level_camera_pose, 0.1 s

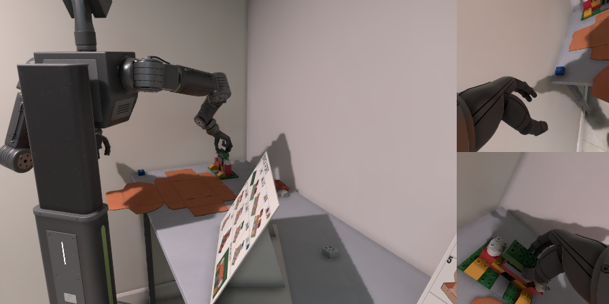R -30 459 1643, 0 100 2, 94 -1 35, 27, tips 12 19 104, 19 58 105, 5 58 105, -9 36 47, -18 35 43. L -570 436 1514, 0 100 0, -28 0 -96, 49, tips 13 -8 104, 20 -70 106, 5 -70 105, -8 -34 55, -18 -33 50. Base. Camera 570, 0 27 96, 100 0 0
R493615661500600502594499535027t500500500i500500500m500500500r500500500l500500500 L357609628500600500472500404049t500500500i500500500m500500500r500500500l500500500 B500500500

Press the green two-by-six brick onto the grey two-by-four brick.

R492616661501600502594499535012t502515496i499492498m500493498r500499500 Li499500500
